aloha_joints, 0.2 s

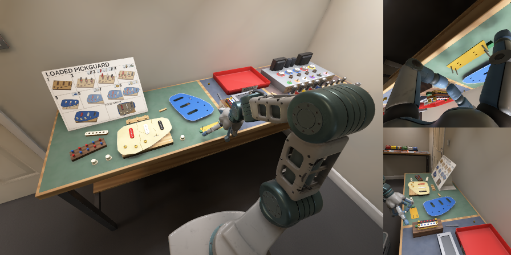R joints 67 -72 5 130 7 12 -13, 554 -156 49, 54 -7 -84, 82 27 51, 3, tips 0 -11 127, 122 0 139, 0 11 127, -121 0 141. Torso joints 475. Base. Head -13 47. Camera 18 145 647, 67 -16 -73, -23 -97 0
[1.167, -1.254, 0.089, 2.268, 0.124, 0.213, -0.222, 0.02, 0.000, -0.011, 0.127, 0.122, 0.000, 0.139, 0.000, 0.011, 0.127, -0.121, 0.000, 0.141, 0.475, 0.000, 0.000, 0.000, -0.230, 0.813]

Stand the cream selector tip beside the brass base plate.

[1.220, -1.242, 0.093, 2.273, 0.032, 0.157, -0.431, 0.01, 0.000, -0.010, 0.126, 0.122, 0.000, 0.139, 0.000, 0.010, 0.126, -0.120, 0.000, 0.141, 0.475, 0.000, 0.000, 0.000, -0.230, 0.813]
